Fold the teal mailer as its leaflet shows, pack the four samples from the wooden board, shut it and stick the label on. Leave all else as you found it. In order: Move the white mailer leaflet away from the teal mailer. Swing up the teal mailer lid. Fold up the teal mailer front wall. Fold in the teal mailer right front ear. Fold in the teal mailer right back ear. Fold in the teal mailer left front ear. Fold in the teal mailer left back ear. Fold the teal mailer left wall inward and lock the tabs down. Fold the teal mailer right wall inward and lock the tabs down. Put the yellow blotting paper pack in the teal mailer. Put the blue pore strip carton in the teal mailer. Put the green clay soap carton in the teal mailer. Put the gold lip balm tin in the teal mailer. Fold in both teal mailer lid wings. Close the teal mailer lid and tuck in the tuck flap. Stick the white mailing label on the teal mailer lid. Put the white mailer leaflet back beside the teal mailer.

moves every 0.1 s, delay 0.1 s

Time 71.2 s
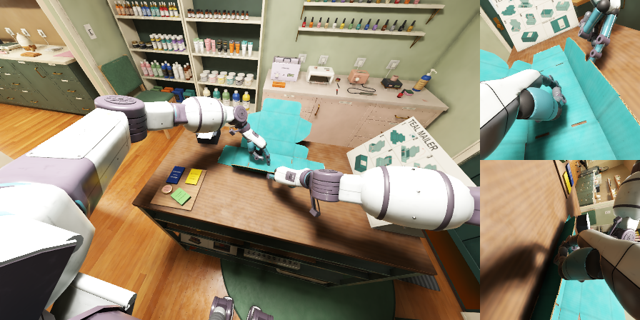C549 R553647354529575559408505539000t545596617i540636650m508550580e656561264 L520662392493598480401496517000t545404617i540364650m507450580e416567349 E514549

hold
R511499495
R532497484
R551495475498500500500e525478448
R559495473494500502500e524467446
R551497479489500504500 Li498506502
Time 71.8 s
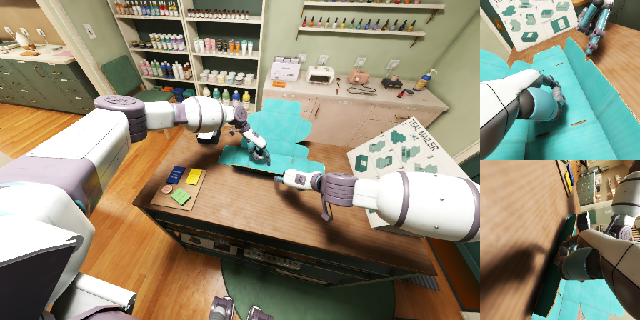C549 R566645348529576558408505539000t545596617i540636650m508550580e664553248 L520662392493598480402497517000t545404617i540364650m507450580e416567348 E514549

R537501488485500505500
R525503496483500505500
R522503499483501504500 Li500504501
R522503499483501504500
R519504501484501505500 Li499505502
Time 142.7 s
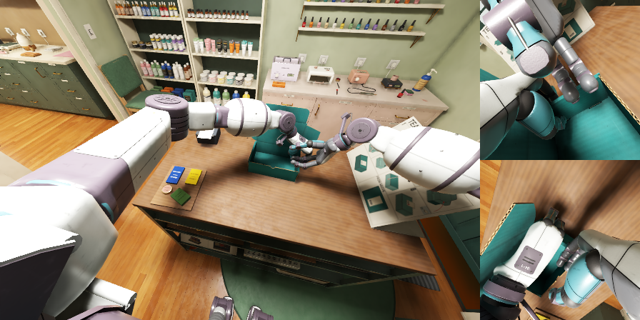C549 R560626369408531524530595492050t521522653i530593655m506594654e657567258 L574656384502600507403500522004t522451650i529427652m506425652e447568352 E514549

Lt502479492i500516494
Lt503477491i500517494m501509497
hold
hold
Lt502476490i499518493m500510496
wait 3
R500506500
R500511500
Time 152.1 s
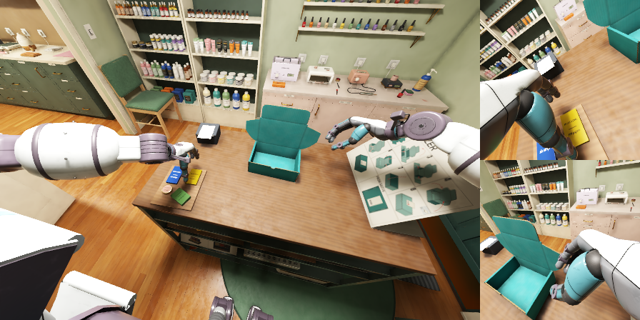C549 R596610372438579501505504600036t521530653i530586654m506586654e667557237 L445640363500600500486500401110t521508654i530377655m505377655e341549289 E514549

hold
R500500499
hold
hold
hold
L500518500500501500500
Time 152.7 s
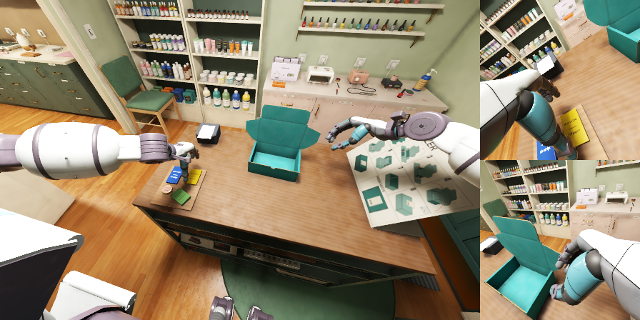C549 R596610372438579501505503600036t521530653i530586654m506586654e667557237 L445640363500600500485500401111t521508654i530377655m505377655e341549289 E514549

L499535500500502500500
L499539500
L499529501
L500523500e505505508
L500522499
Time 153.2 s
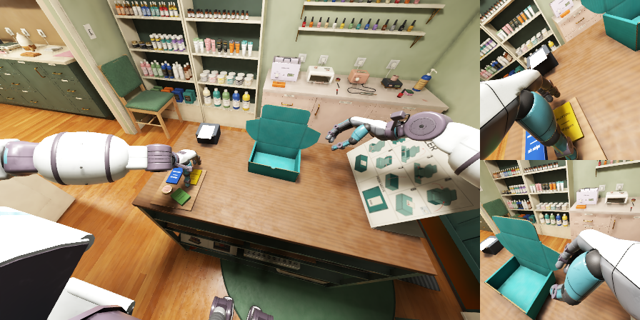C549 R596610372438579501505503600036t521530653i530586654m506586654e667557237 L445654363500600500484500401111t521508654i530377655m505377655e344553293 E514549

L500514500
hold
Lt501499500i500501500m500502500
L499503499t501496500i500504500m500505500
Lt501492500i500508500m500508500
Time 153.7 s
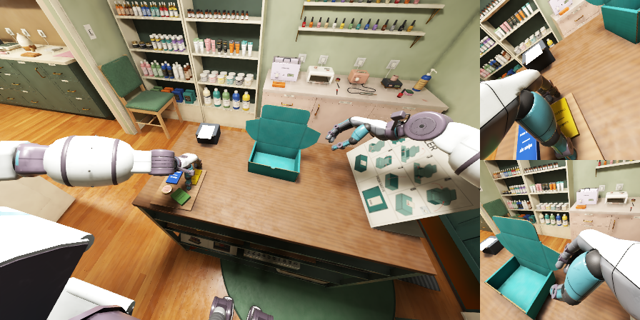C549 R596610372438579501505504600036t521530653i530586654m506586654e667557237 L445658363500600499484499401111t521509653i530377655m505378655e344553294 E514549

Lt501489500i500510500m500510500
Lt501486501i500502500m501500500
Lt501484501i500497500
Lt500484501m500497500
Lt501495501i500502500m500502500
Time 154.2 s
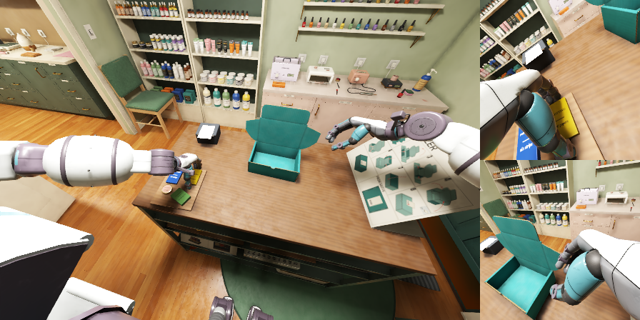C549 R596610372438579501505503600036t521530653i530586654m506586654e667557237 L445658362500600499484499401101t521502652i530381655m506381654e344553294 E514549

Lt501493501i500506500m500504500
Lt501493501i500507500
Lt501491501m500504500
Lt501489501i500505500m500504500
Lt501487501i500505501m500504500
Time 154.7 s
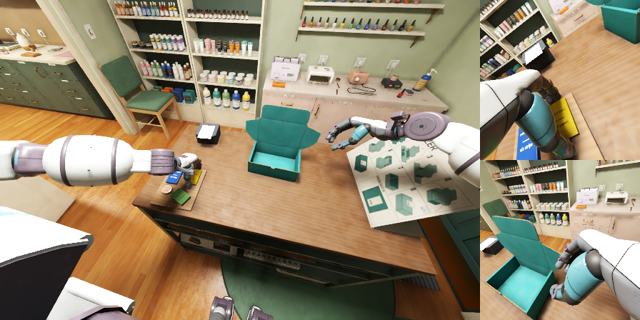C549 R596610372438579501505504600036t521530653i530586654m506586654e667557237 L445658363500600499484499401097t521502653i530386654m506384654e344553294 E514549

Lt501486501i500506501m500505500
Lt501487501i500505501
Lt501488501i500505500m500504500
Lm500504500
Lt501489501
L499496500
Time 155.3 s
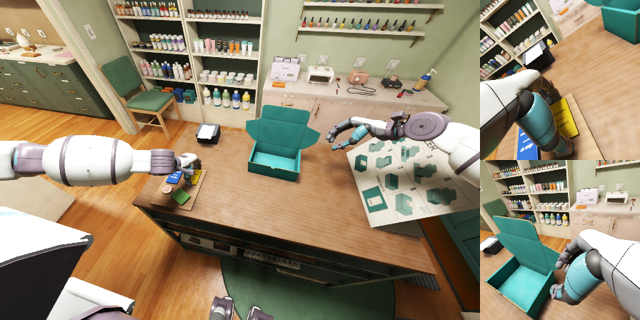C549 R596610372438579501505503600036t521530653i530586654m506586654e667557237 L445657363500600499484499401087t521497653i530391655m506387654e344553294 E514549

L499479500
L502462502502502500500i500505500m500505500
L507453505501506500500
L517461511500516500500i500507500
L532471523500529500500e509491517
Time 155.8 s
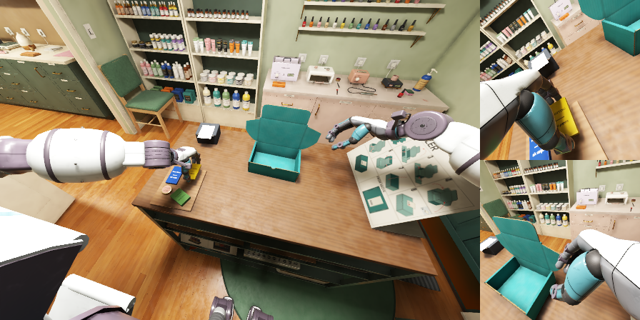C549 R596610372438579501505503600036t521530653i530586654m506586654e667557237 L447643364500600500478500402084t521493654i530390655m506389654e342549291 E514549

L540481531500537500500
L541487533499538500500
L538491530499536500500
L536491527500534499500
L534491526500532499500
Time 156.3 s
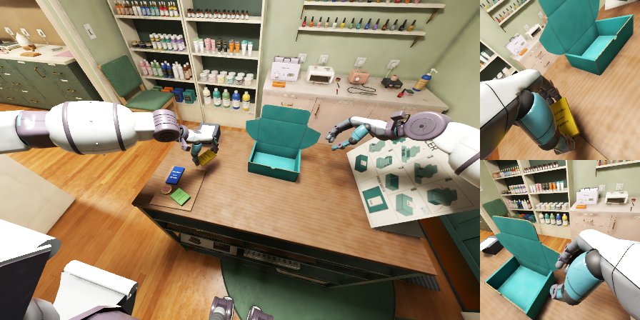C549 R596610371438579501505504600036t521530653i530586654m506586654e667557236 L465635377499600499426499432084t521494654i530390655m506389654e352546307 E514549

L536492526500531499500e533495539
L541493526500532499500
R500501501 L547493525500532499500e544513542
L555497516500527500500t499492500
L561500506500520500500
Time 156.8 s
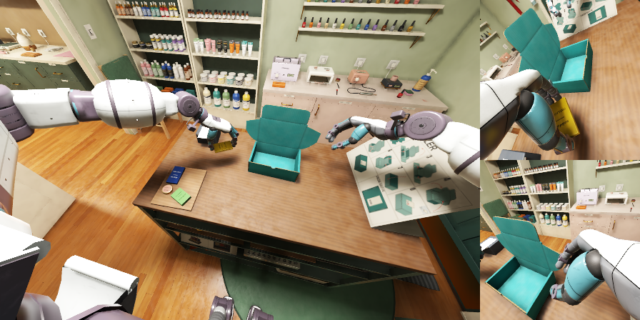C549 R596610372438579501505504600036t521530653i530586654m506586654e667557237 L485632390500600500402500481084t521494654i530390655m506389654e372550328 E514549

L564500498500514500500
L564501493500510500500e547506530
L563503492501508500500e547504528
L563503493501508499500e549503525
L563504493500508499500e552506523
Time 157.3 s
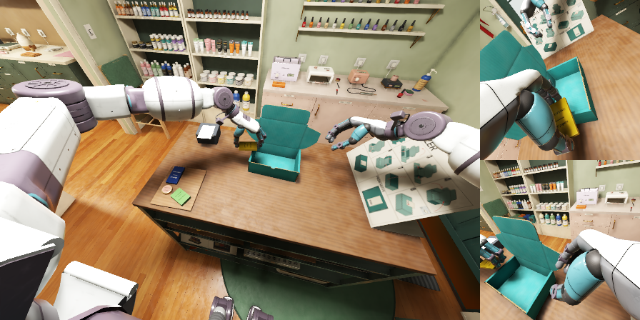C549 R596610372438579501505504600036t521530653i530586654m506586654e667557237 L517632389499600500400499503084t520494654i530391655m506389654e396553343 E514549

L563505494500507500500e553506520
L556510494501505500500e549509517
L546512496e540509512
L526508499e523506506
L509503500t501491500e509502502
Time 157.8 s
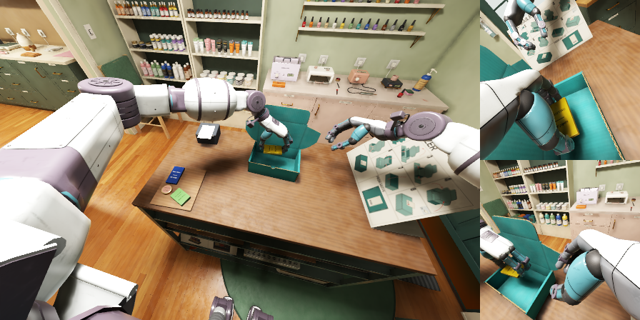C549 R596610372438579501505504600036t521530653i530586654m506586654e666557237 L544636386499600500401499512084t520494654i530391655m506389654e418556351 E514549

hold
hold
hold
L501514501500501500500
L501527502
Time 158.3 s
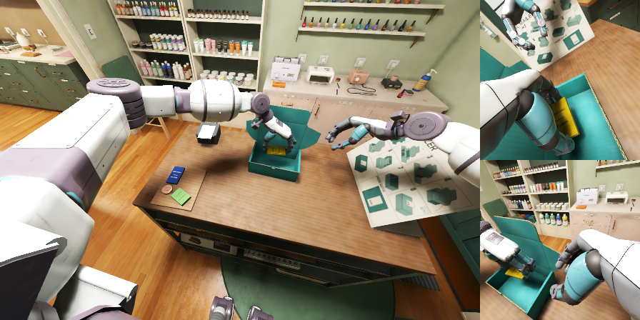C549 R596610372438579501505503600036t521530653i530586654m506586654e667557237 L545637386500600500401500512084t521494653i530391655m506389654e419557351 E514549

L501537501
L501534502500501500500e508517499
L500529502e508514499
L500526501e506513498
L500521500e504512498
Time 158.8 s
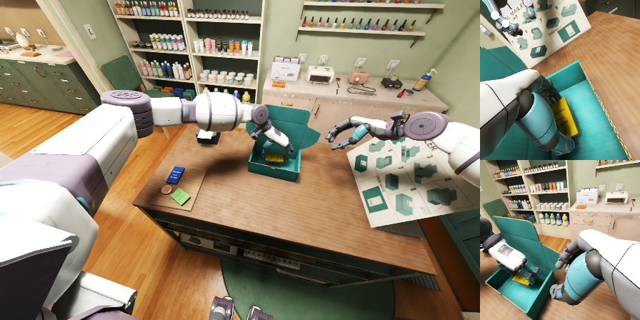C549 R596610372438579501505503600036t521530653i530586654m506586654e667557237 L545653387500600500401500514084t521494653i530391655m506389654e422566350 E514549

L501518500t501494500i500504500m500502500e504510499
L500511500t500498500i500501500m500501500e502506499
Lt500501500i500499500m500499500e500502500
hold
Li500499500m500499500
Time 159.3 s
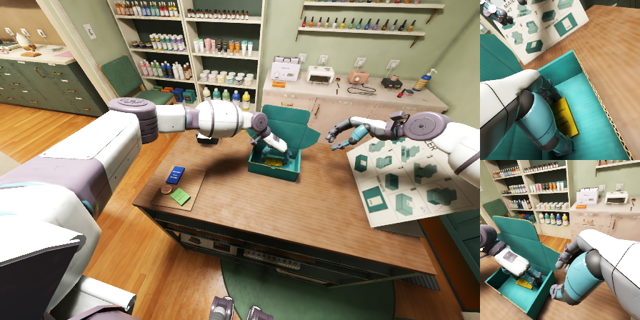C549 R596610372438579501505503600036t521530653i530586654m506586654e667557237 L546659387500600500401500514086t521495653i530389655m506389654e423569349 E514549

Lt500501500i500499500m500499500
Lt500503500i500497500m500497500
Lt500505500i500494500m500495500
Li500495500m500496500
hold
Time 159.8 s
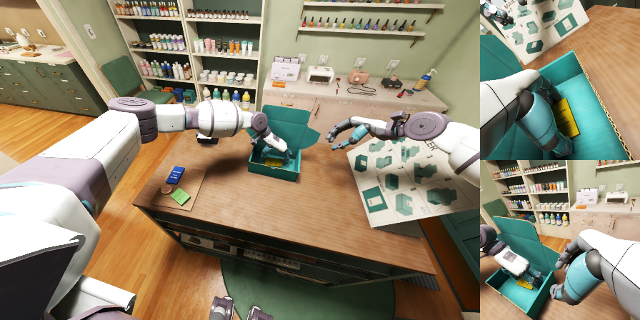C549 R596610372438579501505504600036t521530653i530586654m506586654e667557237 L546659387500600500401500514095t521499653i530385655m506384654e423569350 E514549

hold
Lt501500500
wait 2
L500480500
L500459500e493478503
L500444501e491469504
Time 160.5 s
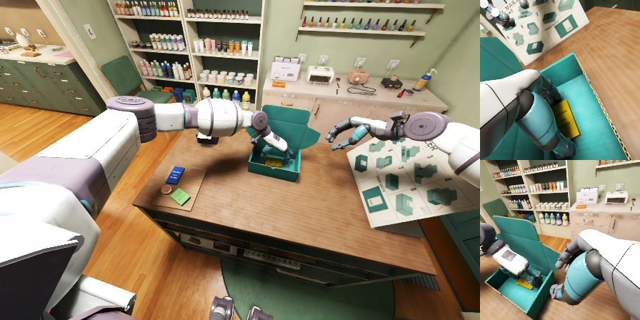C549 R596610371438579501505504600036t521530653i530586654m506586654e667557237 L545651387500600500401500513097t521501653i530383655m506383654e421565350 E514549

L495448499t500498500i500502500m500502500e489471502
L476460501499497500500i500501500m500501500e473477497
L454469506499494500500t500495500i500504500m500502500e455480490
L435482508499491500500t500498500i500503500m500503500e441486482
L425490509499490500500t500496500i500505500m500505500e437490476
